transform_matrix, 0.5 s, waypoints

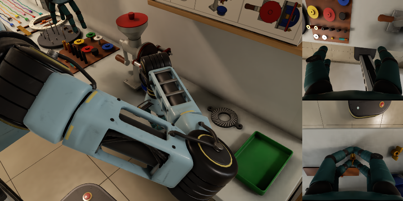R 367 -204 17, 0 0 -100, 10 99 0, 0, tips 19 -4 130, 19 7 130, -19 7 130, -19 -8 131. L 417 253 223, 0 0 -100, 0 -100 0, 112, tips 19 66 131, 19 -66 131, -19 -66 131, -19 66 131. Base. Camera -2 -539 595, 52 51 -69, 64 -76 -8
right matrix: -0.995 0.102 -0.005 0.367 0.102 0.995 0.000 -0.204 0.005 0.000 -1.000 0.017; gripper: 0.000; thumb: 0.019 -0.004 0.130; index: 0.019 0.007 0.130; middle: -0.019 0.007 0.130; ring: -0.019 -0.008 0.131
left matrix: 1.000 0.001 -0.003 0.417 0.001 -1.000 -0.001 0.253 -0.003 0.001 -1.000 0.223; gripper: 0.112; thumb: 0.019 0.066 0.131; index: 0.019 -0.066 0.131; middle: -0.019 -0.066 0.131; ring: -0.019 0.066 0.131
base: 0.000 0.000 0.000

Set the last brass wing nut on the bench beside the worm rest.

right matrix: -0.994 0.111 -0.003 0.367 0.111 0.994 0.002 -0.204 0.003 0.001 -1.000 0.015; gripper: 0.019; thumb: 0.019 -0.018 0.131; index: 0.019 0.017 0.131; middle: -0.019 0.019 0.131; ring: -0.019 -0.019 0.131
